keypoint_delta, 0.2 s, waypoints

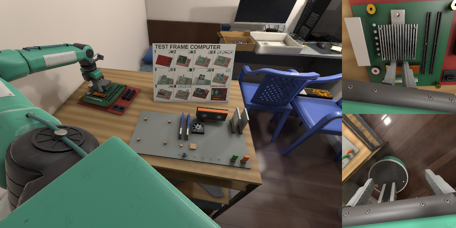R 431 290 66, 0 100 0, 77 0 -64, 110. L -406 516 671, 0 100 0, 86 0 -52, 13. Base. Head 40 47. Camera 574, 0 73 68, 100 0 0

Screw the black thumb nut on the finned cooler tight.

R500500500500500500500500500 L499500501487500495509500506 B500500500
